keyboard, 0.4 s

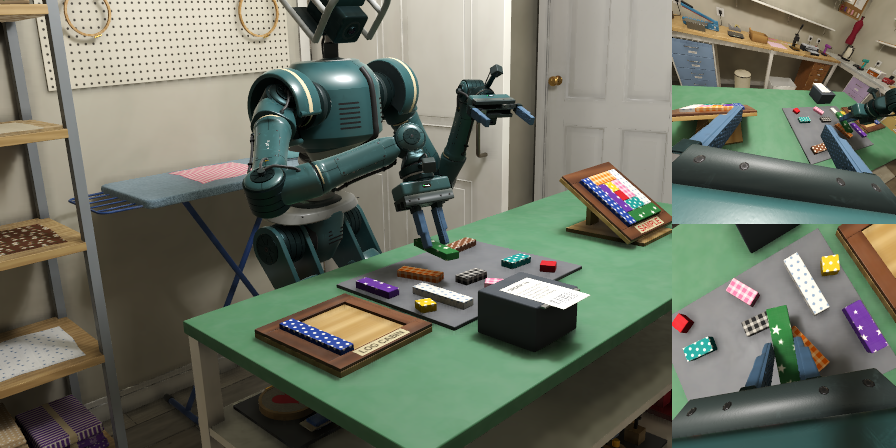R 174 398 1263, 19 89 -41, -91 0 -42, 28. L 408 221 1640, 25 28 -93, -96 -5 -27, 110. Base. Camera 481, -1 27 96, 100 5 0

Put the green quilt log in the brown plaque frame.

R> a38 r9 s95 e25 x28
